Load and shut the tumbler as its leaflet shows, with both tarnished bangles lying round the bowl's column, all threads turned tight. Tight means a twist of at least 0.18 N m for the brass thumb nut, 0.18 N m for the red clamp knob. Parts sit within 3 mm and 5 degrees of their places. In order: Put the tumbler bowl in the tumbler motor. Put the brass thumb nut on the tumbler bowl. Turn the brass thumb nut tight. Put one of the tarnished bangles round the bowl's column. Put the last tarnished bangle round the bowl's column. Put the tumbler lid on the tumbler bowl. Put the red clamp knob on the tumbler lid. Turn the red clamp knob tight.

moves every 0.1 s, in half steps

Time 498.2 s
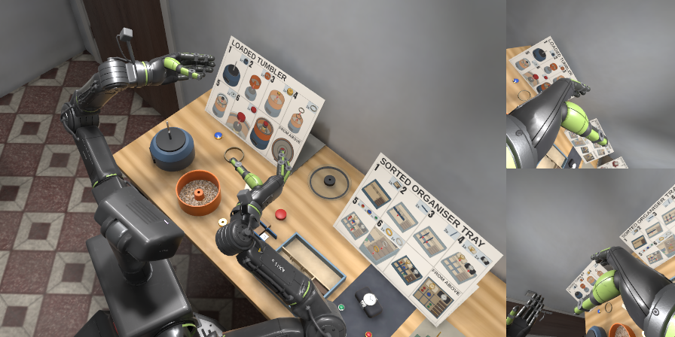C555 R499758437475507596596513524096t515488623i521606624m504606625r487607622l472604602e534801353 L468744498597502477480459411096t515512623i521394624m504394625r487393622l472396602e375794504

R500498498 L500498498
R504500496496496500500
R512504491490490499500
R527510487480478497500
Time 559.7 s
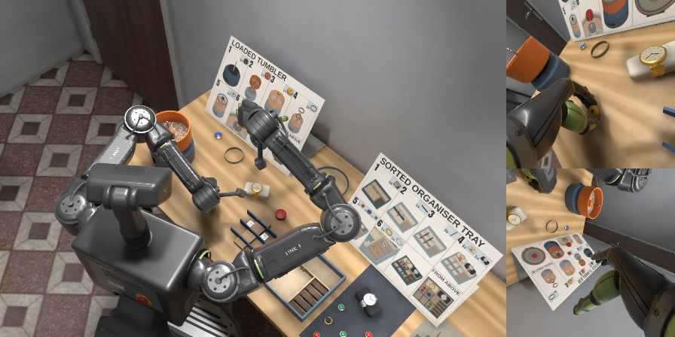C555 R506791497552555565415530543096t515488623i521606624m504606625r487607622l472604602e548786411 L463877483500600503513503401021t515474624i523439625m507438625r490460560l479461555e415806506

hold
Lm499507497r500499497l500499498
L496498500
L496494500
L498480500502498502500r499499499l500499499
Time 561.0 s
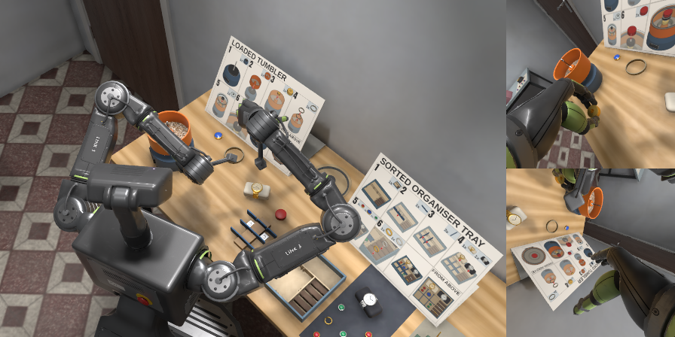C555 R506791498552555565415530543096t515488623i521606624m504606625r487607622l472604602e548786410 L451846489499600504539504408020t514474624i524439625m506438625r490458556l478458551e402771499

L418442546500466502500e416420464
L423446556500464500500e416438468
L431444566500464500500e421468484
L446446579500466502500e436494499
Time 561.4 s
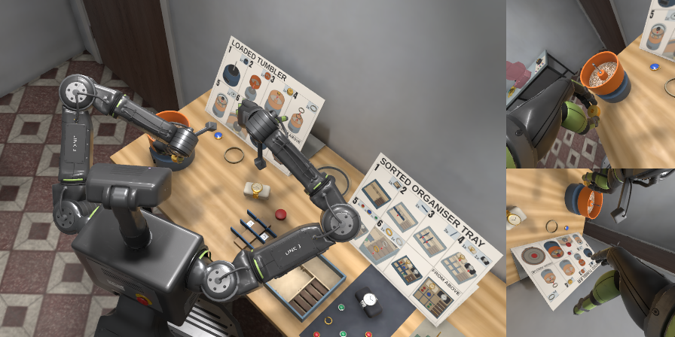C555 R506790497552555565415530543096t515488623i521606624m504606625r487607622l472604602e548786410 L435834500498600503561504421020t514474624i524439625m506438625r490458556l478458551e384758493

L463448588500468502500e456504504
L475450595500472502500e476506505
L485458597502474502500e494508508
L489482589502478500500e507516514
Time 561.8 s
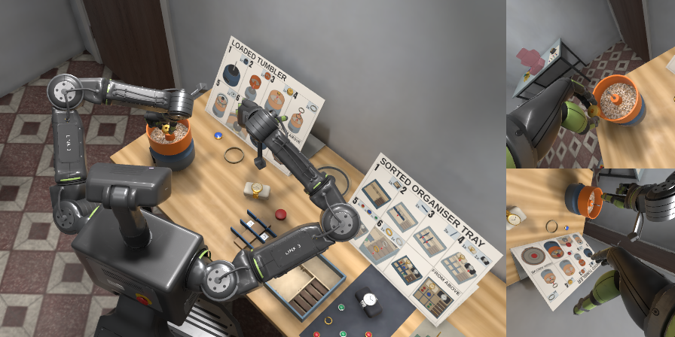C555 R506791498552555565415531542096t515488623i521606624m504606625r487607622l472604602e548786410 L430824520496600502577504436020t514474624i524439625m506438625r490458556l478458551e378760495

L492510577502482500500
L495528548502488500500
L499532518502492500500
L500520502
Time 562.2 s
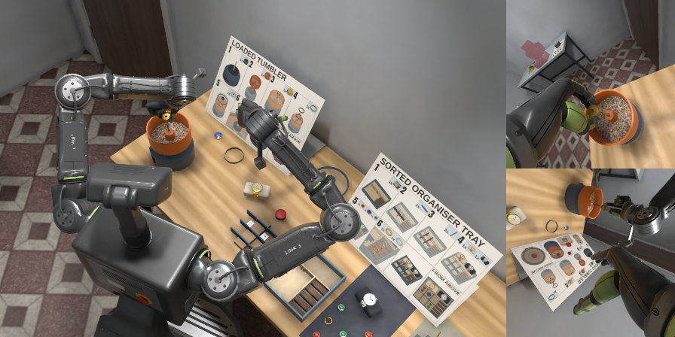C555 R506791498552555565415531543096t515488623i521606624m504606625r487607622l472604602e548786410 L429828532496600501583504445020t514474624i524439625m506438625r490458556l478458551e380764498

hold
hold
hold
L496504502t503484496m500508497r500499500
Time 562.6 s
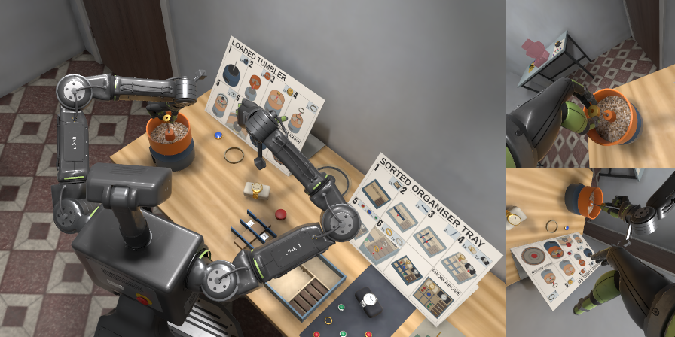C555 R506791498552555565415531543096t515488623i521606624m504606625r487607622l472604602e548786410 L429829532496600502583504445020t514474624i524439625m506438625r490458556l478458551e380765498

L494512506
L494518504
L496520500
L498520498
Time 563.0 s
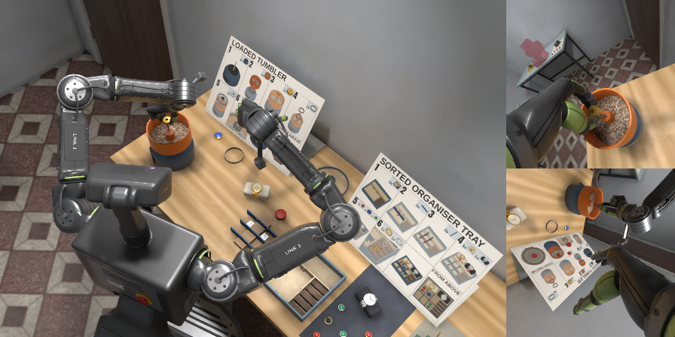C555 R506791498552555565415531543096t515488623i521606624m504606625r487607622l472604602e548786410 L428833533496600502583504445020t515474624i524439625m507438625r490457556l478458551e380766500

L500516498t501489498i499506499m499506498
L500508498
Li499506498
L498498498
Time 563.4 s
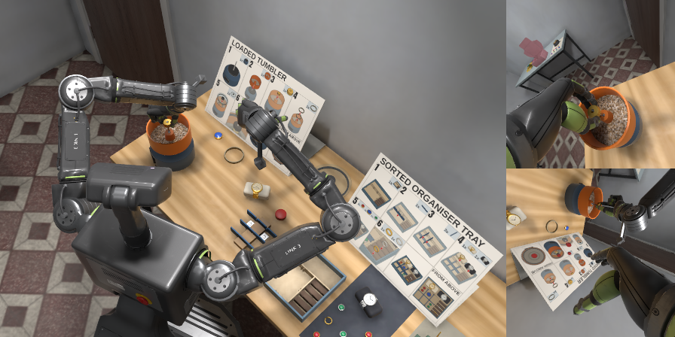C555 R506791498552555565415531543096t515488623i521606624m504606625r487607622l472604602e548786410 L428835533496600502583504445021t515474624i524439626m506438625r490457556l478458551e380768500

hold
L498500498
L500508498
L500520498
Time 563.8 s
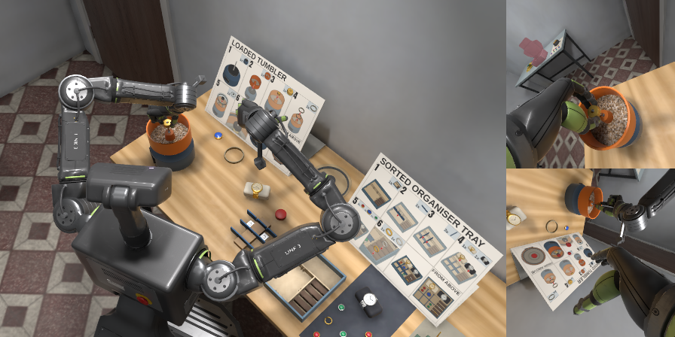C555 R506791498552555565415531543096t515488623i521606624m504606625r487607622l472604602e548786410 L428836533496600502583504445021t515474625i524439625m506438625r490457556l478458551e380768501

L500530498
L500534498e508510506
L500528498
L500516498500504500500
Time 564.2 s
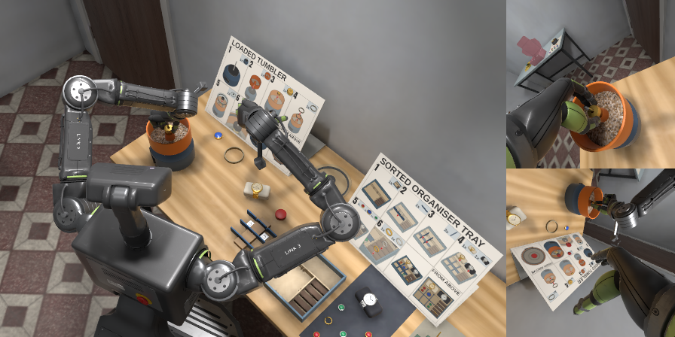C555 R506791498552555565415531543096t515488623i521606624m504606625r487607622l472604602e548786410 L428843533496600502583504445021t515474624i524439625m506438625r490457556l478458551e382770502

L500508496500522500500t501487497
L500506496500546500500t501486496i498507498m500507497
L500500496500576500500t501485496i498509497m500509496
L500498496500600500500t500485496i498510497e404520503
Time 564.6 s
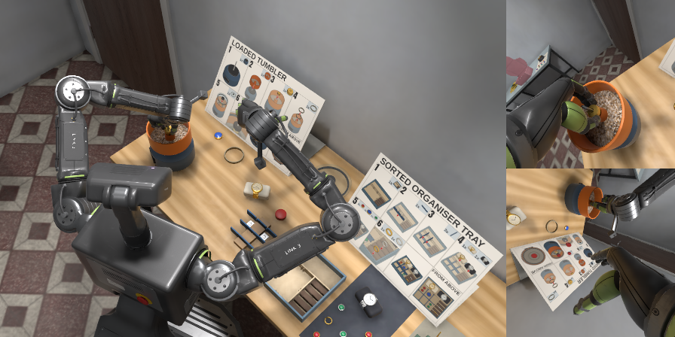C555 R506791498552555565415531542096t515488623i521606624m504606625r487607622l472604602e548786410 L428844533497600503561504421020t516473624i524438625m506437625r490457556l478458551e374770502

L500496494502610500500
L500498494502610500500
L500498494500612500500
L500496494500610500500e387570480
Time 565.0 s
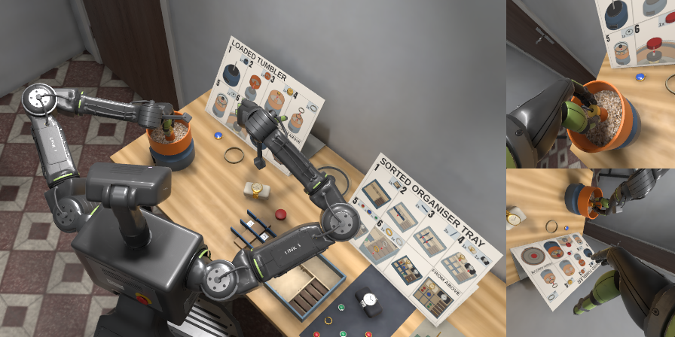C555 R505791498552555565415531542096t515488623i521606624m504606625r487607622l472604602e548786410 L429845532500600503486503401020t516473624i524438625m506437625r490457556l478458551e350778500

L498496494502600500500
L496498494502588500500
L496498494502582500500
L496498494500580500500
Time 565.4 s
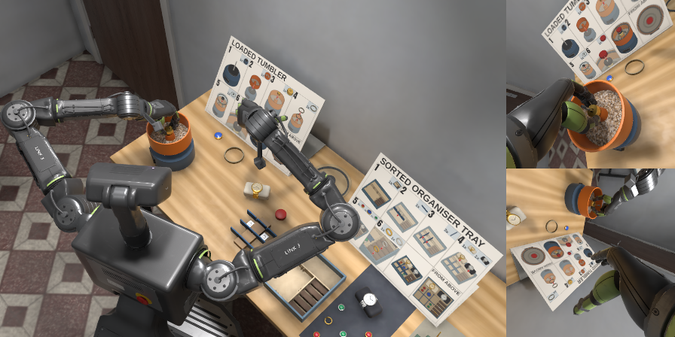C555 R506791498552555565415531543096t515488623i521606624m504606625r487607622l472604602e548786410 L429845532502600503426503432020t515472624i524438626m506436625r490457556l478458551e335790496

L496498494500578500500
L496498496500578500500e495548510
L494500496500580500500e509560522
L494500496500580500500e519556525
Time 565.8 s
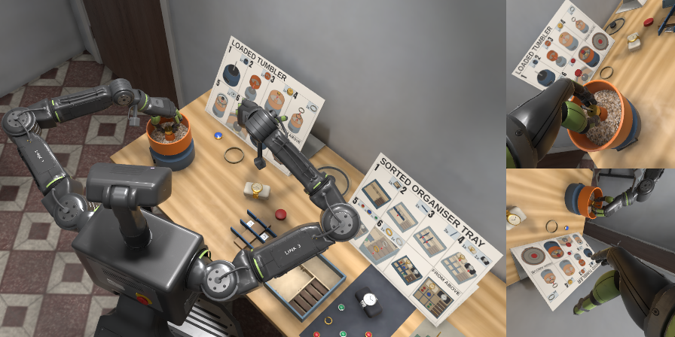C555 R506791498552555565415531543096t515488623i521606624m504606625r487607622l472604602e548786410 L429845531503600501401503483020t515472624i524438626m506436625r490457556l478458551e334799498

L494500494500574500500e529544526
L494500494498562500500
L494500496498542500500t501487496m500511495
L496500496498520500500
